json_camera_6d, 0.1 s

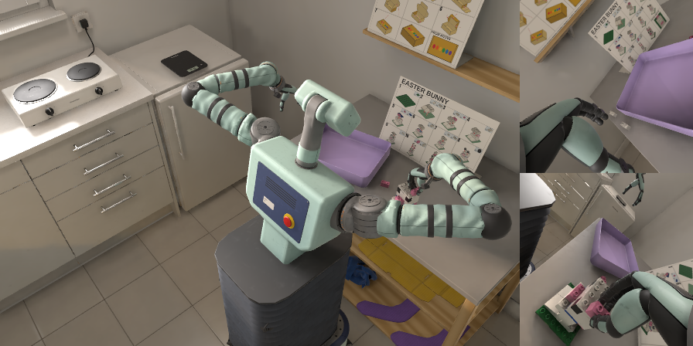R 543 58 1576, 8 75 65, -43 -57 71, 12, tips 13 23 105, 19 47 105, 4 48 104. L 125 -273 1831, 5 72 69, -88 36 -32, 72, tips 13 3 104, 17 -81 105, 3 -82 106. Base. Camera 1298, -5 -72 -70
{"right": {"position": [0.543, 0.058, 1.576], "rotation": [-0.901, 0.338, -0.272, -0.426, -0.567, 0.705], "gripper": 0.012, "thumb": [0.013, 0.023, 0.105], "index": [0.019, 0.047, 0.105], "middle": [0.004, 0.048, 0.104]}, "left": {"position": [0.125, -0.273, 1.831], "rotation": [0.480, 0.594, -0.646, -0.876, 0.364, -0.317], "gripper": 0.072, "thumb": [0.013, 0.003, 0.104], "index": [0.017, -0.081, 0.105], "middle": [0.003, -0.082, 0.106]}, "base": [0.000, 0.000, 0.000]}

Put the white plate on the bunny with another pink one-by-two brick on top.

{"right": {"position": [0.543, 0.060, 1.577], "rotation": [-0.900, 0.339, -0.275, -0.429, -0.564, 0.706], "gripper": 0.014, "thumb": [0.013, 0.022, 0.105], "index": [0.018, 0.049, 0.105], "middle": [0.004, 0.050, 0.104]}, "left": {"position": [0.125, -0.273, 1.830], "rotation": [0.480, 0.595, -0.645, -0.876, 0.364, -0.317], "gripper": 0.072, "thumb": [0.013, 0.003, 0.104], "index": [0.018, -0.082, 0.106], "middle": [0.004, -0.081, 0.106]}, "base": [0.000, 0.000, 0.000]}
